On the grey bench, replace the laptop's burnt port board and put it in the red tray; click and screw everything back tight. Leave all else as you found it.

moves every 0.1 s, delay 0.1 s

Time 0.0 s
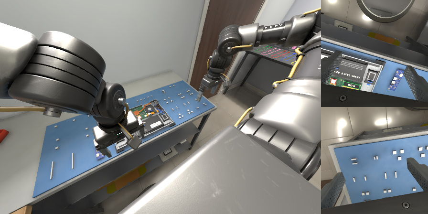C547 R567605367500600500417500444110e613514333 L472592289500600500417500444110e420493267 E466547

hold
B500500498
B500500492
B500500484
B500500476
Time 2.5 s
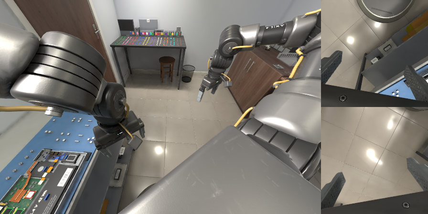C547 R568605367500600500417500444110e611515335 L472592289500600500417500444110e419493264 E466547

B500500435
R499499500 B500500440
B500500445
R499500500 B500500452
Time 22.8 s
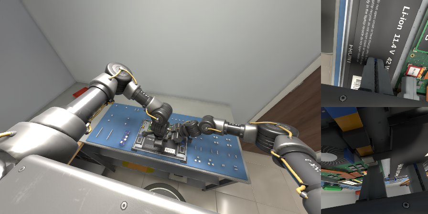C548 R508666335430569516478500402000e607592295 L501666319500600500522500598003e458561343 E514548

L500494500
L500495501
hold
hold
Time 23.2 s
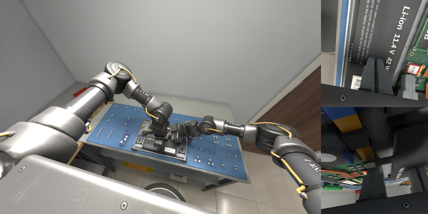C548 R509666335429569516479501402000e607593296 L501664319500600500522500597003e458560344 E514548

hold
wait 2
R501506498
R502500498 L500499501
R502489499 L500494501
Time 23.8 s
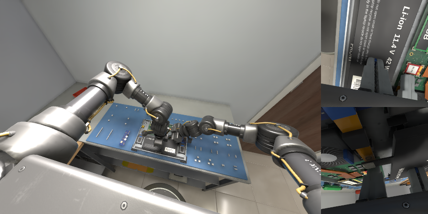C548 R509666335430569516478501402000e607593295 L501664319500600500522500598003e457560343 E514548

R502478501 L499487501
R505476502e507481505 L490481505
R508482502500500500514 L479480511
R511486504 L467486521
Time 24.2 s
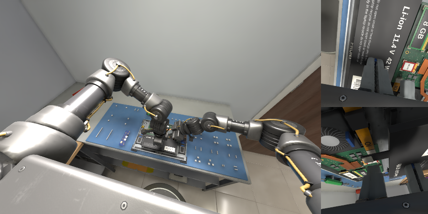C548 R510660334431570515478500402000e609588296 L499660319500600500522500598003e455556343 E514548

R511489506500500499500 L457495528e451489504
R515496507499498494500 L447499533e446491501
R508496507500495490500 L450500530
R507500507500491482500 L450500530e441504494
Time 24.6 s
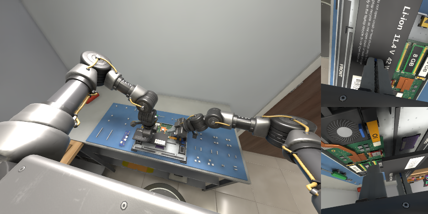C548 R514655337432572515479500402000e612583296 L483657330500600500522500597003e436552345 E514548

R506502508499487474500 L450500531
R506504512499484467500 L450500531
R507504514499483464500 L451499531
R507504513500484466500 L452499530e457504485
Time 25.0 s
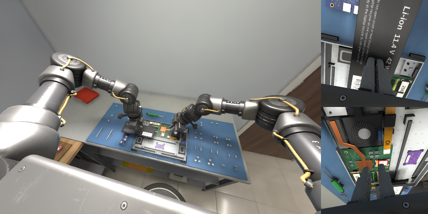C548 R517656341458591505497504400014e595568308 L463657343500600500522500597003e413552341 E514548

R506504510500486471500 L452499529
R502508508500491480500 L452500529
R497512506500495490500 L453499530
R496514504500498496500 L454499530
